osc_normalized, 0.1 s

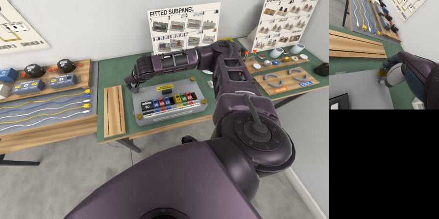R 485 -75 930, 1 0 -100, 87 49 1, 18, tips 12 25 104, 18 55 105, 3 55 105, -10 49 102, -24 51 91. Base. Camera 107 -35 1376, 41 -23 -88, -50 -87 0

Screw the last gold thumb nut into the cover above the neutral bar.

[0.010, -0.011, 0.000, 0.009, 0.014, 0.000, 0.93, -0.011, -0.051, 0.019, 0.000, 0.031, 0.012, -0.005, 0.019, 0.012, 0.000, 0.000, 0.000, 0.000, 0.000, 0.000, 0.000, 0.000, 0.000]
